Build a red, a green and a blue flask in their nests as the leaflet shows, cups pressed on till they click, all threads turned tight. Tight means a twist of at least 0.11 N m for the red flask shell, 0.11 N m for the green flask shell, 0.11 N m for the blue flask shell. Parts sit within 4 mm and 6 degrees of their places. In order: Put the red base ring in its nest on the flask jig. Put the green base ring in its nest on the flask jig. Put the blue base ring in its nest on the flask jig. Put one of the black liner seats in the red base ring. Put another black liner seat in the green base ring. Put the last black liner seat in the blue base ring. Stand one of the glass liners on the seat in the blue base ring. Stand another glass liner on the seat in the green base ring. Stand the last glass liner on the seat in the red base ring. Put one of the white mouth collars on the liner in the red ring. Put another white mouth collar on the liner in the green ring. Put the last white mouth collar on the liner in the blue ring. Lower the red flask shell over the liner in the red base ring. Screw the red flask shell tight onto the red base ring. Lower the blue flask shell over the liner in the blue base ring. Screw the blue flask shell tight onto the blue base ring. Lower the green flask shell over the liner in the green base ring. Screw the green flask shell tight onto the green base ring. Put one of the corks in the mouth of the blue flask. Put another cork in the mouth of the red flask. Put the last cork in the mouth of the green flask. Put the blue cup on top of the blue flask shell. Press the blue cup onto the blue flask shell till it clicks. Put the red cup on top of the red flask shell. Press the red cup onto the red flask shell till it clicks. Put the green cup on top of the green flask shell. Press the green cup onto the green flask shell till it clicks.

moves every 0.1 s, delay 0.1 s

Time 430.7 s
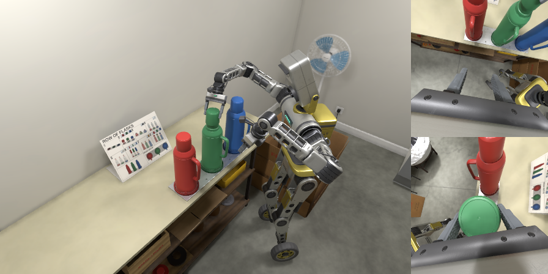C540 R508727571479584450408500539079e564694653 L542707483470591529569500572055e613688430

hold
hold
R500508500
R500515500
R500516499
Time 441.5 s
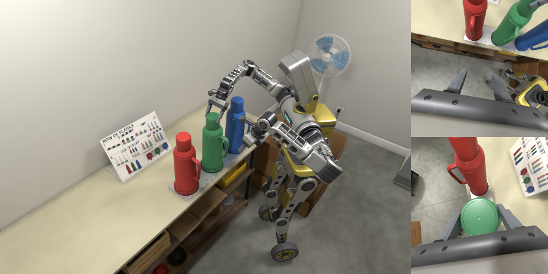C540 R507733571463584460427500569077e566692654 L542707483470591529569499572055e613688430

R500497500
hold
hold
hold
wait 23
R501502500
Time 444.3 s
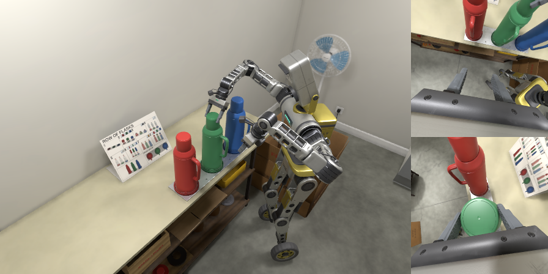C540 R507732571463584460427500569077e566692654 L542707483470591529569500572055e613688430

R501505500
R501506500500502500500
R501506501501504500500
R501506501501506499500
R500506501501508499500
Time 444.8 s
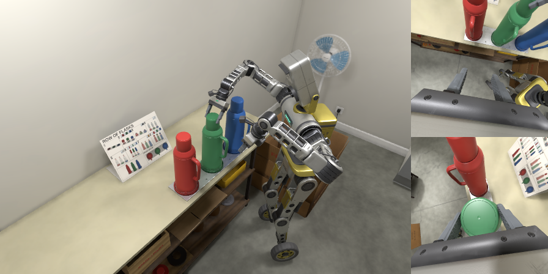C540 R507733571461583461429500571077e566692654 L543707483470591529569500572055e613688430

hold
hold
hold
R500506501501502499527
hold
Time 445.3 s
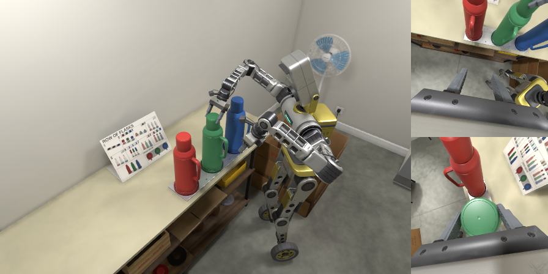C540 R507733571458583463434500575077e566691654 L543707483470591529569500572055e613688430

hold
R500501500
R500498500
R500488500
R501475501
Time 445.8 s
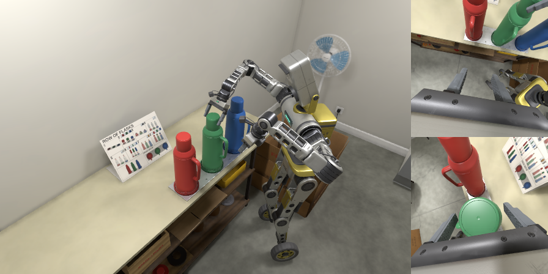C540 R507734571458584464435500576104e566691653 L543707483470591529569500572055e613688430

R503466503500498499500
R506463508501497498500
R514467522503495498500
R524473535503492497500e523497521
R530479543504490496500
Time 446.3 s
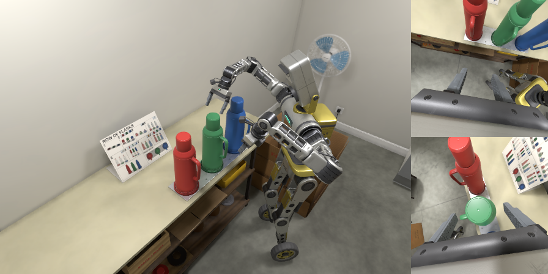C540 R512717578463586464431500572104e569687655 L542707483470591529569499572055e613688430

R530482544504490496500
R528485541504490496500
R527488537504490497500
R521492528503492498500
R514497518502495498500
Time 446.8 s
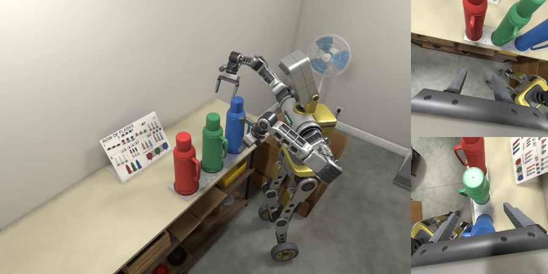C540 R527708599474590464419500558104e582691667 L543707483470591529569500572055e613688430

R507499509
R502500503501499499500
hold
hold
hold
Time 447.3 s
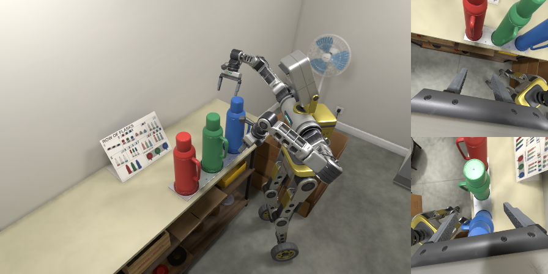C540 R530707602477591465417500555104e585692669 L543707483470591529569500572055e613688430

hold
hold
hold
hold
hold
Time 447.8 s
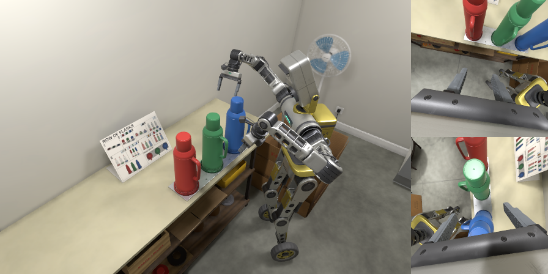C540 R530707602477591465417500555104e585692669 L543707483470591529569500572055e613688430

hold
hold
hold
hold
hold
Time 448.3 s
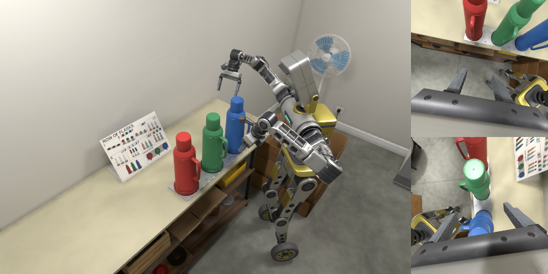C540 R530707602477591465417500555104e585692669 L543707483470591529569500572055e613688430

done
